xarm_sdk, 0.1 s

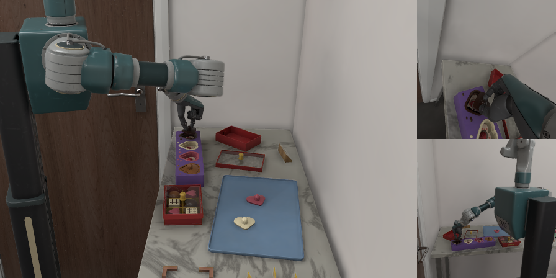R 438 234 85, 0 -2 -100, 87 49 -1, 4, tips 15 33 124, 16 60 125, 7 44 66, -9 41 59, -21 41 53. Base. Camera 97 -1210 716, 25 87 -42, 96 -27 1
arm.set_servo_cartesian([438.3, 234.2, 84.9, -179.6, 1.0, 119.2])
arm.set_gripper_position(37)
arm.move_thumb(15.3, 32.6, 124.3)
arm.move_index(15.8, 59.9, 125.4)
arm.move_middle(6.7, 43.6, 66.0)
arm.move_ring(-9.5, 41.3, 58.6)
arm.move_little(-21.2, 41.1, 52.9)
base.move(0.0, 0.0, 0.0)

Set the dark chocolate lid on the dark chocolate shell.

arm.set_servo_cartesian([436.6, 242.1, 79.2, -179.8, 0.7, 121.9])
arm.set_gripper_position(5)
arm.move_thumb(16.0, 39.4, 122.4)
arm.move_index(16.7, 54.2, 124.0)
arm.move_middle(6.6, 43.6, 66.6)
arm.move_ring(-9.6, 40.9, 58.7)
arm.move_little(-20.6, 40.8, 53.4)
base.move(0.0, -0.1, 0.0)
